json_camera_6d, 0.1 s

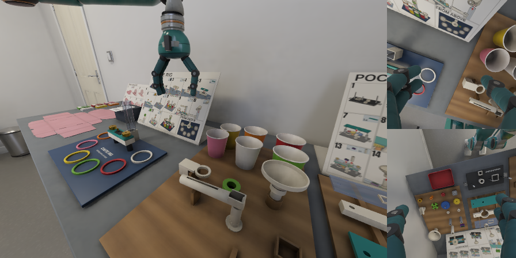R 358 -10 -232, 0 91 40, -70 -29 66, 126, tips 0 -75 146, 12 74 147, -12 74 147. L -52 -119 397, 0 91 42, 95 12 -27, 90, tips 0 54 146, 12 -53 147, -12 -53 147. Base. Head 46 24. Camera 267, 0 -91 -41
{"right": {"position": [0.358, -0.010, -0.232], "rotation": [-0.717, 0.284, -0.637, -0.697, -0.288, 0.656], "gripper": 0.126, "thumb": [0.000, -0.075, 0.146], "index": [0.012, 0.074, 0.147], "middle": [-0.012, 0.074, 0.147]}, "left": {"position": [-0.052, -0.119, 0.397], "rotation": [0.297, -0.397, 0.868, 0.955, 0.120, -0.272], "gripper": 0.090, "thumb": [0.000, 0.054, 0.146], "index": [0.012, -0.053, 0.147], "middle": [-0.012, -0.053, 0.147]}, "base": [0.000, 0.000, 0.000], "head": [0.800, 0.419]}

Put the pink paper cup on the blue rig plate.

{"right": {"position": [0.358, -0.009, -0.231], "rotation": [-0.717, 0.283, -0.637, -0.697, -0.289, 0.656], "gripper": 0.126, "thumb": [0.000, -0.075, 0.146], "index": [0.012, 0.074, 0.147], "middle": [-0.012, 0.074, 0.147]}, "left": {"position": [0.006, -0.111, 0.381], "rotation": [0.214, -0.402, 0.890, 0.977, 0.086, -0.196], "gripper": 0.090, "thumb": [0.000, 0.054, 0.146], "index": [0.012, -0.052, 0.147], "middle": [-0.012, -0.052, 0.147]}, "base": [0.000, 0.000, 0.000], "head": [0.800, 0.419]}
